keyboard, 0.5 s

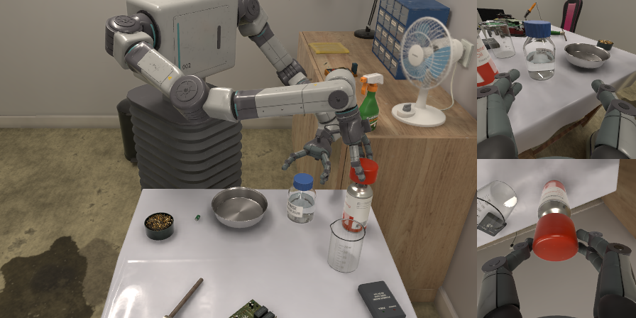R 335 619 959, 36 92 -15, 38 0 92, 62, tips 0 -42 146, 12 37 146, -12 37 146. L 208 746 1128, -49 25 -83, -86 0 51, 112, tips 0 65 145, 12 -64 147, -12 -64 147. Camera 817, 0 53 85, 100 0 0

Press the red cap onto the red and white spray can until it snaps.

R> f9 s1 x15
